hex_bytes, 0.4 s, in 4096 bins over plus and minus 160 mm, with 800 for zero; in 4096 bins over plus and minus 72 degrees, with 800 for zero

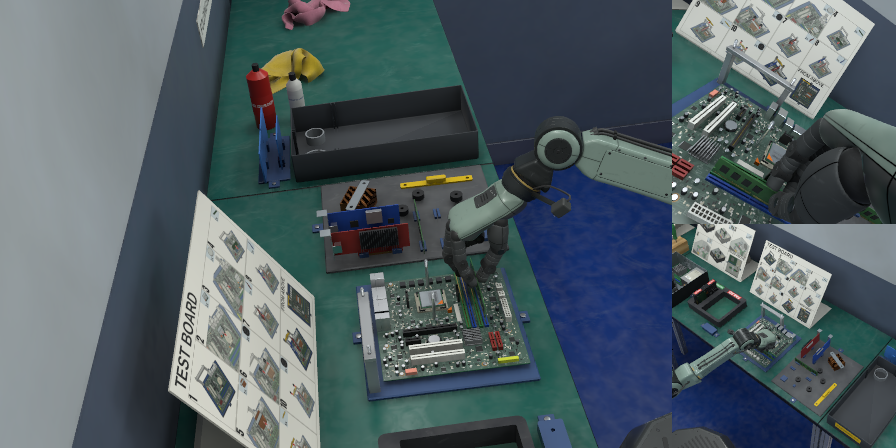R 119 937 1046, -6 100 -8, -100 -6 0, 0, tips 19 47 148, 31 64 150, 8 65 149, -14 51 68. Base. Camera 991, -8 61 79, 99 12 0

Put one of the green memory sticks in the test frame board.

8007EB818800800800FF3800800800800800800800800800800800800800800800
